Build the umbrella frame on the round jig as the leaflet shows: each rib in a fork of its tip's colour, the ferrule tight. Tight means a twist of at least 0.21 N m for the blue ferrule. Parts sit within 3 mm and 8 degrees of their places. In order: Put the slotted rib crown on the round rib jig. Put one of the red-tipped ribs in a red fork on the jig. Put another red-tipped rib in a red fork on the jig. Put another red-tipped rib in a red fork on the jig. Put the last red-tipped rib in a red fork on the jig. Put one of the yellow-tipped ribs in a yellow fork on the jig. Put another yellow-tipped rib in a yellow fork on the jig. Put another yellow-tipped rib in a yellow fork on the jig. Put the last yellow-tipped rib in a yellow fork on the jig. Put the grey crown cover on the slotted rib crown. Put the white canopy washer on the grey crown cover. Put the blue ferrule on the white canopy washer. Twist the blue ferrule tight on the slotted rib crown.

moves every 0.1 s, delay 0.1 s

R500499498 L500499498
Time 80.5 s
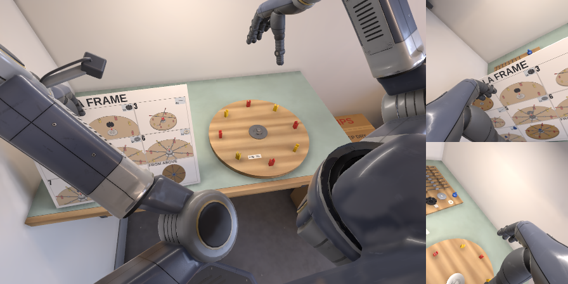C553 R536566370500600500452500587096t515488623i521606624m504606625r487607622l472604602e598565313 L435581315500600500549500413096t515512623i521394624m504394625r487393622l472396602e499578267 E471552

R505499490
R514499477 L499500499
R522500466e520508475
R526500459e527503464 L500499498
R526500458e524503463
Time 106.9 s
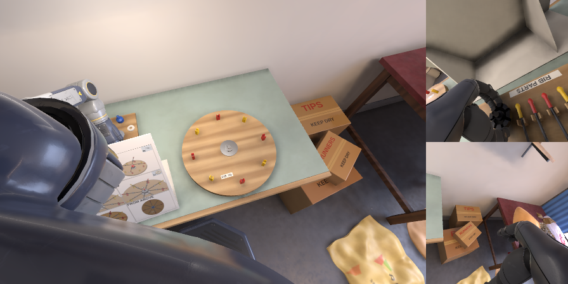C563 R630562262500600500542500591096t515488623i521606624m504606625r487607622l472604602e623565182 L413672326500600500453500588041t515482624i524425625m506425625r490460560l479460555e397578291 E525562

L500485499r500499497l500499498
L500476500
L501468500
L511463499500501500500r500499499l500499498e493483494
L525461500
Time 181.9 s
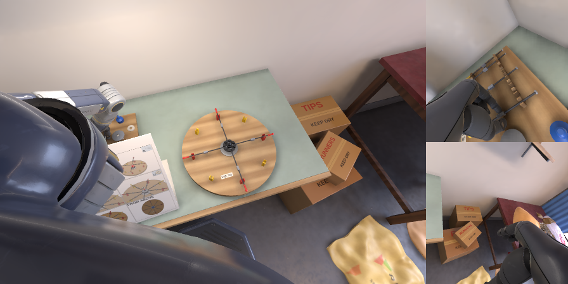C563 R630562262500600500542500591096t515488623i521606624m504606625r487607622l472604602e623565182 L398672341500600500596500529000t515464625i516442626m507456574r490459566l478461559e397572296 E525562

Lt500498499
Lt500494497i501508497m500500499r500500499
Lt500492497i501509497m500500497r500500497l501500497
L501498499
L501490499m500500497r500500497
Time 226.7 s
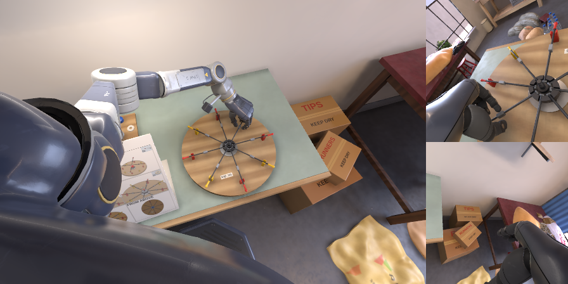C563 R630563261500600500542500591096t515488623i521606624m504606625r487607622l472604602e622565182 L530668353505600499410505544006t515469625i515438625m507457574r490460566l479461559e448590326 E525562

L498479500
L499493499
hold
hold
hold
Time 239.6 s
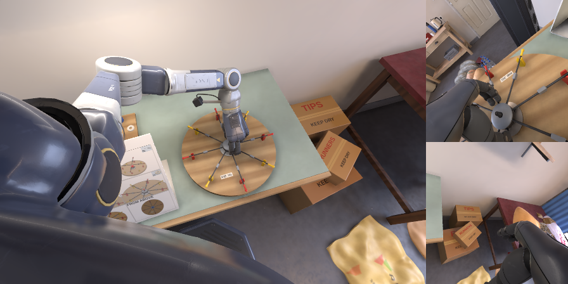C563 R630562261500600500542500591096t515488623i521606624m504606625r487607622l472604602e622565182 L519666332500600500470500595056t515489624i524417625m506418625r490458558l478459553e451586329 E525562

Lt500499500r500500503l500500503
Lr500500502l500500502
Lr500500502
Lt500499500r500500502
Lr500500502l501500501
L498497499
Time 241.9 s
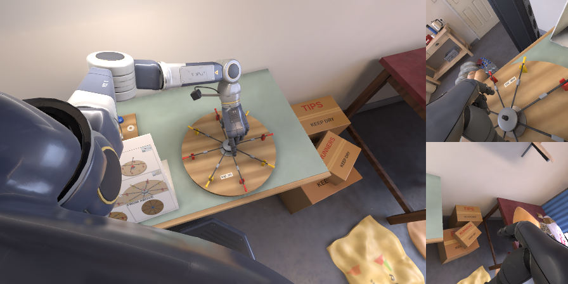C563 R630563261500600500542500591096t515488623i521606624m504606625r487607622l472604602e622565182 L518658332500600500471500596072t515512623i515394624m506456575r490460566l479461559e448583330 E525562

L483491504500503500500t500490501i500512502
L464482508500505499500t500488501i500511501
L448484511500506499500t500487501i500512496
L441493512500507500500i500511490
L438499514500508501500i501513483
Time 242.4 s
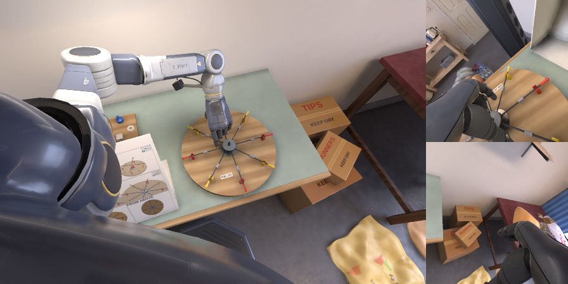C563 R630563261500600500542500591096t515488623i521606624m504606625r487607622l472604602e622565182 L498653336501600500480500598046t515496626i515414621m506456574r490460566l479461559e434578327 E525562

L438500514500509501500t500500497i501511486
L439500514500510500500t500496493i501509492
L439500514500510500500t500490486i500503498
L439500514500510501500t500489484i500502500
L438500514500510501500t501490488i500501500
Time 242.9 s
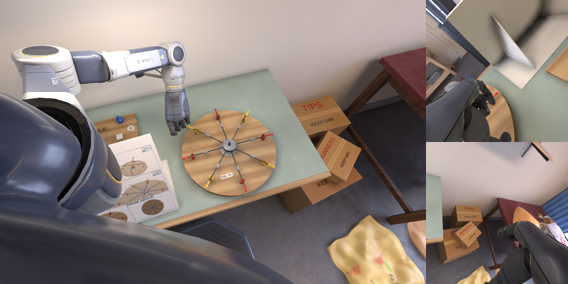C563 R630563261500600500542500591096t515488623i521606624m504606625r487607622l472604602e622565182 L468653343501600500496500600032t516488615i516426608m506456574r490460566l479461559e422574322 E525562

L439500513500510501500t500498500i500502500
L439501513500509501500t500496502i501507498m500500498r500500498l500500499
L439502514500509500500t500499499i500501500m500501500r500499500l500500501
L440504513500508500500t500495496i501505498m500500499r500500499l500500499
L449514511501507501500t501489495i502509497m500500497r500500497l500500497
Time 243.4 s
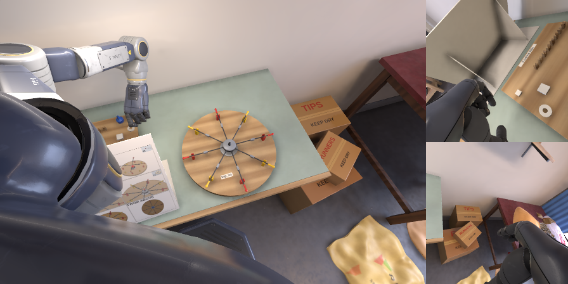C563 R630563261500600500542500591096t515488623i521606624m504606625r487607622l472604602e623565182 L432654352501600500515500599022t516480608i517430607m506457574r490460566l478461559e413569317 E525562

L460526509501506501500t500500499i499497501m500500501r500500501l501500500
L477533505500505500500t501502499i499493502m500500502
L492533501t500505500r500500502l500500502
L500523500501501501500l500500501
hold
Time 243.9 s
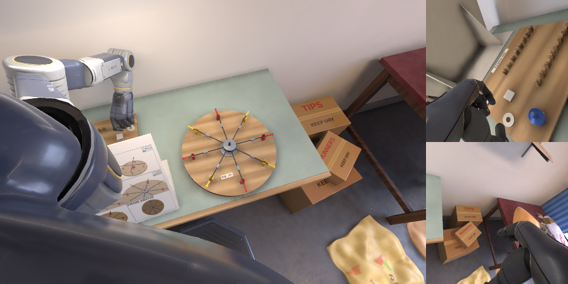C563 R630563261500600500542500591096t515488623i521606624m504606625r487607622l472604602e623565182 L420669354501600500522500598022t516479606i517427607m506456574r490460566l479461559e418577318 E525562

L500500499
hold
hold
hold
hold
L501500499
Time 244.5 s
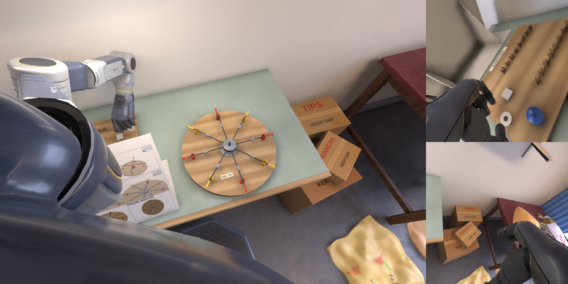C563 R630563261500600500542500591096t515488623i521606624m504606625r487607622l472604602e623565182 L420669354500600500522500598023t516479606i517427607m506456574r490460566l479461559e418577318 E525562

L501500499
hold
hold
L500506499
L501512499
L501514498
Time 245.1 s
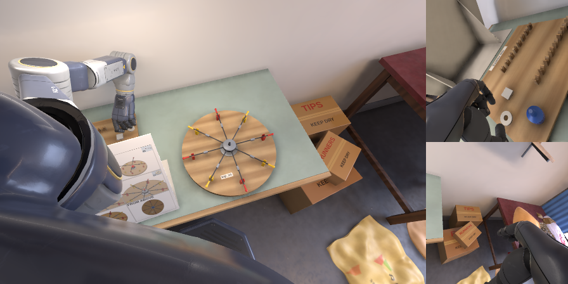C563 R630563261500600500542500591096t515488623i521606624m504606625r487607622l472604602e623565182 L421670355501600500522499598023t516479606i517427607m506456574r490460566l479461559e419578318 E525562

L501513498
L500512499
L500510499
L500508499
L500507499
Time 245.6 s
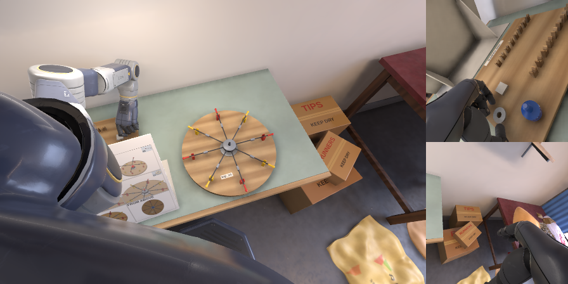C563 R630563261500600500542500591096t515488623i521606624m504606625r487607622l472604602e623565182 L421677354500600500522500598023t516479606i517427607m506456574r490460566l479461559e423583319 E525562

hold
hold
hold
Lt501496500i500503501
Lt501495500i500504501
Li500504501
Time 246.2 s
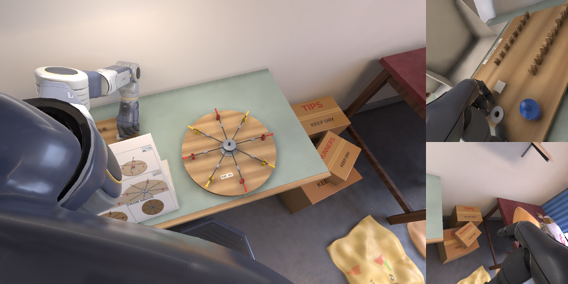C563 R630563261500600500542500591096t515488623i521606624m504606625r487607622l472604602e623565182 L421679354500600500522500598020t517478606i517428607m506456574r490460566l479461559e424584319 E525562

Li500504500
Lt500499500i501504500
Lt500499500i501504500
Lt500498500i500504501
Lt500497500i500504501
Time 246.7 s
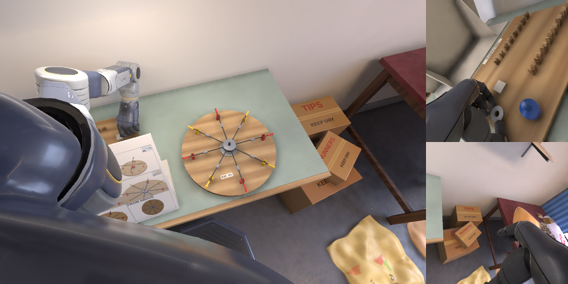C563 R630563261500600500542500591096t515488623i521606624m504606625r487607622l472604602e623565182 L421679354500600500522500598014t517474606i518434607m506456574r490460566l479461559e424584319 E525562

Lt499500500i499500500
Lt500498499i500502499m500500498r500500498l500500499
Lt500497499m500500497r500500497l501500497
Lt501496499i501504499m500500497
Lm500500497r500500497l501500497
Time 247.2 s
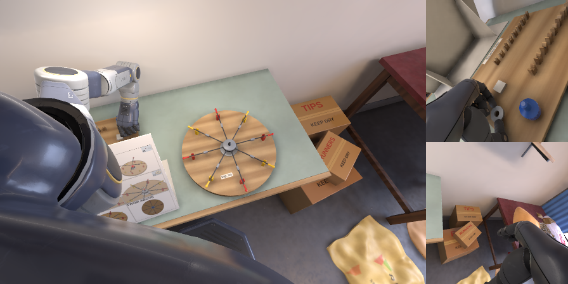C563 R630563261500600500542500591096t515488623i521606624m504606625r487607622l472604602e623565182 L421679354500600500522500598012t517473606i518434607m506456572r490460563l479461557e424584319 E525562

Lm500500497r500500497
Lt500497499m500500497l500500498
Li500504499m500500497r500500497l500500498
L499496499
L499492499m500500497r500499498l500499498
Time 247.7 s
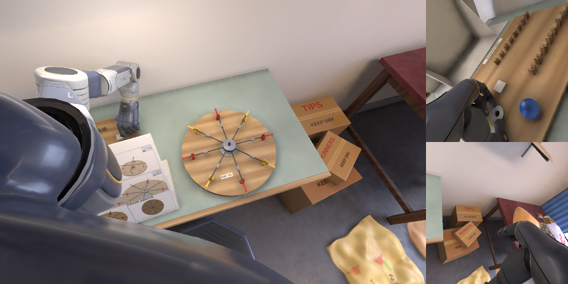C563 R630563261500600500542500591096t515488623i521606624m504606625r487607622l472604602e623565182 L421679354500600500522499598012t518472606i518434607m506456567r490460560l479461554e424584319 E525562

L499487499
L500483499
L500478499m500499499r500499499l500499499
L501473499
L506467498
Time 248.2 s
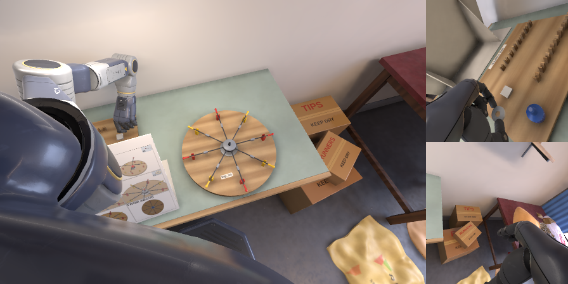C563 R630563261500600500542500591096t515488623i521606624m504606625r487607622l472604602e623565182 L421668354500600501522499598012t518472606i517435608m506456564r490459558l478459552e417576318 E525562

L513462496
L527461492
L541464489e495484500
L551475487499500500500e504494505
L557487486
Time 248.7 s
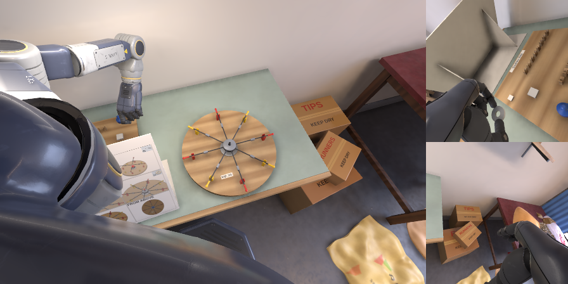C563 R630562261500600500542500591096t515488623i521606624m504606625r487607622l472604602e623565182 L438649350500600501522499598012t518472606i517435608m506455564r490459558l478459552e413566318 E525562

L560495485
L561499485
L561500484
L560500484
L560499484
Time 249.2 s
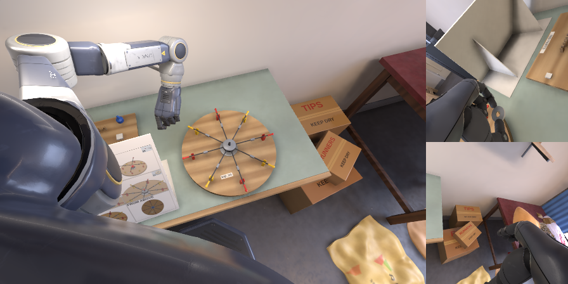C563 R630562261500600500542500591096t515488623i521606624m504606625r487607622l472604602e623565182 L468648343500600500522500598012t518472606i517435608m506455564r490459558l478459552e422569324 E525562

L560499485
L559499485
L559500485
L557503485
L553506486
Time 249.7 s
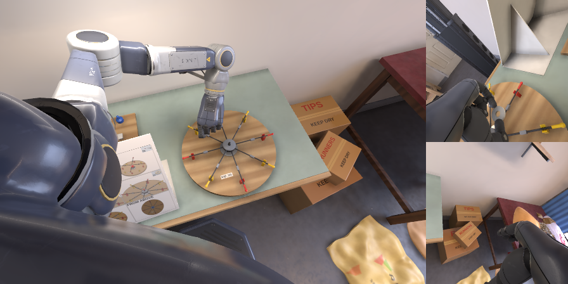C563 R630563261500600500542500591096t515488623i521606624m504606625r487607622l472604602e622565182 L501648335500600500522500598012t518472607i517435608m506455564r490459558l478459552e443573332 E525562

L542515489
L529523492
L515526496
L505525498
L500515500
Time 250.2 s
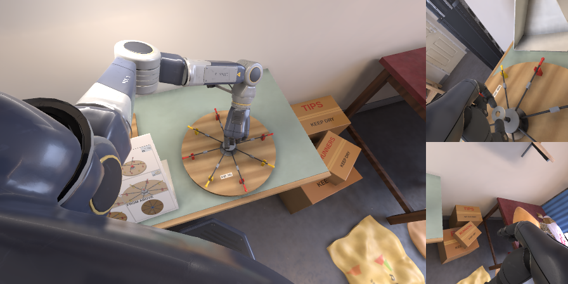C563 R630563261500600500542500591096t515488623i521606624m504606625r487607622l472604602e622565182 L519659331500600500522500598012t518472607i517435608m506455564r490459558l478459552e462579333 E525562

L499505500
hold
hold
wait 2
L498499500
L497499500
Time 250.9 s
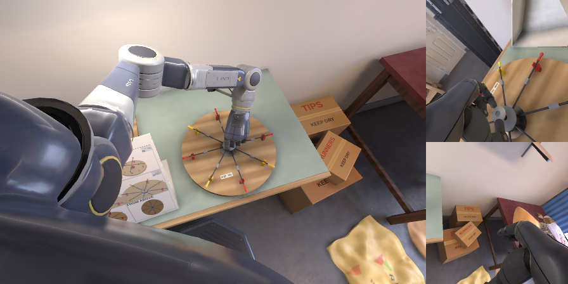C563 R630563261500600500542500591096t515488623i521606624m504606625r487607622l472604602e622565182 L519662331500600500522500598012t518472607i517435608m506455564r490459558l478459552e464581332 E525562

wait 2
L499499499
Lt499498499i501504498r499499500
L500502499
L502507498
L503509498
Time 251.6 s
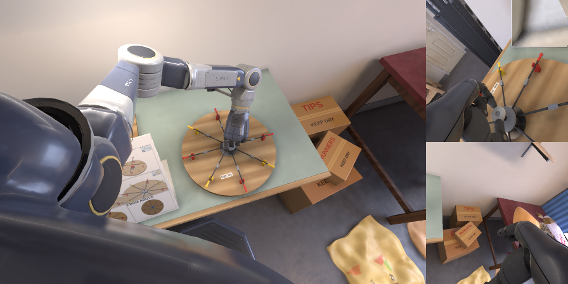C563 R630563261500600500542500591096t515488623i521606624m504606625r487607622l472604602e622565182 L519662331500600500522500598012t517472607i518435607m506455564r490458558l478459552e464581332 E525562

L501507499
L499505499
L499505499
L499505499
L499505500
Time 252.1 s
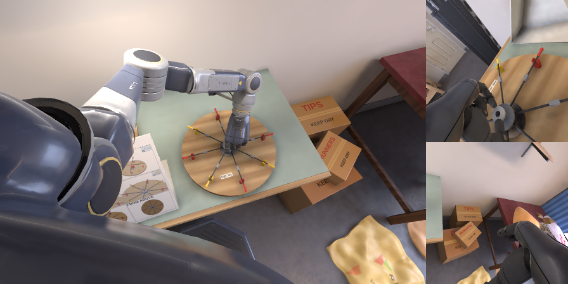C563 R630563261500600500542500591096t515488623i521606624m504606625r487607622l472604602e622565182 L520666331500600500522500598012t517472607i518435607m506455564r490458558l478459552e466583331 E525562

L499504500
hold
hold
hold
Lt499499499i500502499
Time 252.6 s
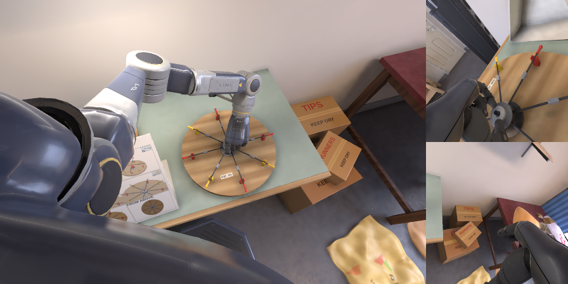C563 R630563261500600500542500591096t515488623i521606624m504606625r487607622l472604602e622565182 L520668331500600500522500598012t517472607i518435607m506455564r490458558l478459552e466584330 E525562

Lt500499500i500501500
Lt500502500i500498500
Lt500503500i500497500
Lt500505500i500495500
Lt499505500i499495500m500501505r500500503l501502502
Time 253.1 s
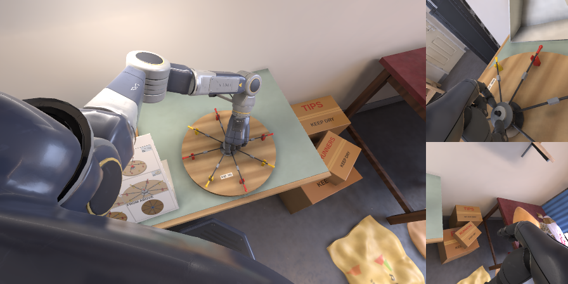C563 R630563261500600500542500591096t515488623i521606624m504606625r487607622l472604602e622565182 L520667331500600500522500598015t517475607i518433607m506455564r490458558l478459552e466584330 E525562

Lm500501507r500500504l501503503
Lt500502500i499497501m500501507r500500504l500501505
Lm500500505r500500503l500500504
Li500499500
Lm500500502r500500502l501500502
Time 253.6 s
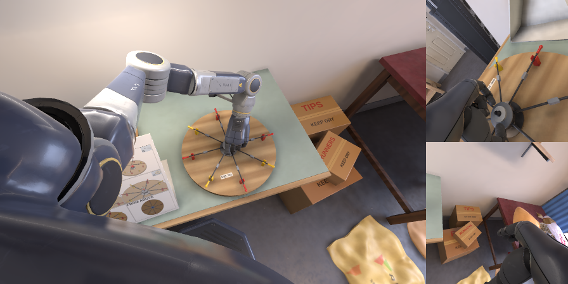C563 R630563261500600500542500591096t515488623i521606624m504606625r487607622l472604602e622565182 L520667331500600500522500598022t517479607i517428608m506457572r490458562l478461557e466584330 E525562

hold
Ll500500502
L498491499r500501501
L497477499l500500501
L497475500
L498486500r500501501
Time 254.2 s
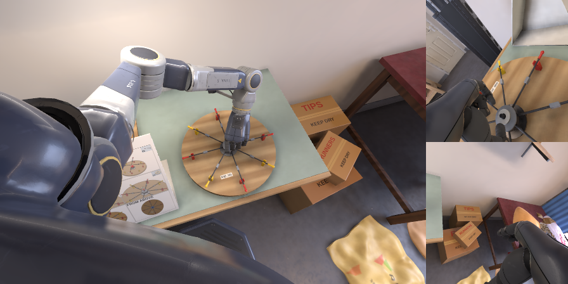C563 R630563261500600500542500591096t515488623i521606624m504606625r487607622l472604602e622565182 L519660331500600500522500598022t517479607i517427607m506457574r490459565l478461560e463580332 E525562

hold
hold
hold
Lt500500501i500499502m500500501
Lt501505508i500492511m499499512
Lt501516516i501480517m499490532
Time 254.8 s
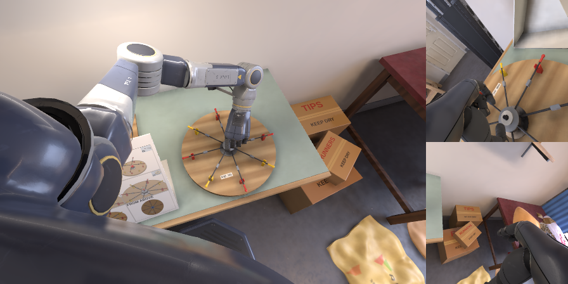C563 R630563261500600500542500591096t515488623i521606624m504606625r487607622l472604602e622565182 L519660331500600500522500598022t517479607i517427608m506457574r490460566l478461560e463580332 E525562

Lt499527515i503472513m499462546
Lt500526508i506478505m501441537
Lt498517501i503491501m501448518
Lt498507499i504496500
Lt498503499
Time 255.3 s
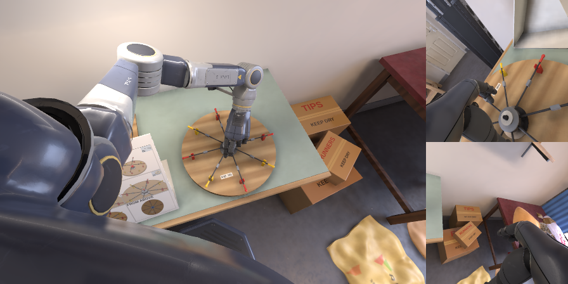C563 R630563261500600500542500591096t515488623i521606624m504606625r487607622l472604602e622565182 L519660331500600500522500598096t516511624i521396625m506399626r490460566l478461560e463580332 E525562

hold
L490492502t500491501i501509501m500508499
L474479507t500488501i500516501m500511499
L458477512t500487501i500514501m500511500
L446488516t500488500i500512500m500512500e456493497
